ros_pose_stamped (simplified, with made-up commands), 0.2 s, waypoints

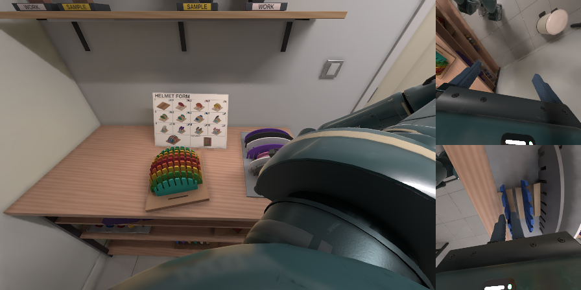R 148 -504 91, 0 0 -100, 67 -74 -1, 13. L 271 330 458, 1 0 -100, 0 100 0, 110. Base. Head -45 41. Camera 89 -60 586, 54 -54 -65, -71 -71 0
right_pose: {position: {x: 0.1484, y: -0.5035, z: 0.0910}, orientation: {x: -0.932, y: -0.362, z: 0.001, w: 0.002}}
right_gripper: {position: 0.0126}
left_pose: {position: {x: 0.2707, y: 0.3302, z: 0.4581}, orientation: {x: 0.000, y: 1.000, z: 0.001, w: 0.003}}
left_gripper: {position: 0.1100}
base: {forward: 0.0000, left: 0.0000, turn_left: 0.000}
head: {pan: -0.784, tilt: 0.707}

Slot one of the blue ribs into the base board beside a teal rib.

right_pose: {position: {x: 0.1482, y: -0.5035, z: 0.0884}, orientation: {x: -0.934, y: -0.357, z: 0.003, w: -0.004}}
left_pose: {position: {x: 0.2708, y: 0.3302, z: 0.4575}, orientation: {x: 0.000, y: 1.000, z: 0.000, w: 0.000}}
base: {forward: -0.0002, left: 0.0007, turn_left: -0.001}
head: {pan: -0.781, tilt: 0.706}
